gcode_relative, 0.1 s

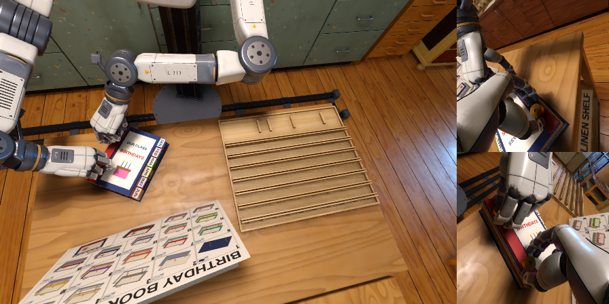R 656 -81 67, 0 0 -100, -33 94 0, 31, tips 15 24 124, 24 69 125, 6 70 126, -10 40 66, -22 39 60. L 541 -58 67, 1 1 -100, -83 56 0, 30, tips 15 -24 124, 24 -69 125, 7 -69 125, -10 -40 66, -21 -39 59. Base. Camera 815 269 656, -40 3 -92, -11 99 8

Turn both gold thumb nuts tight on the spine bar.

T1 G91 G1 X-0.1 Y0.3 Z0.1 A0.0 B0.0 C0.0 S31.0
T2 G91 G1 X0.0 Y0.0 Z0.0 A0.0 B0.0 C0.0 S19.7
T2 M100 (thumb) 0.0 -1.8 -0.5
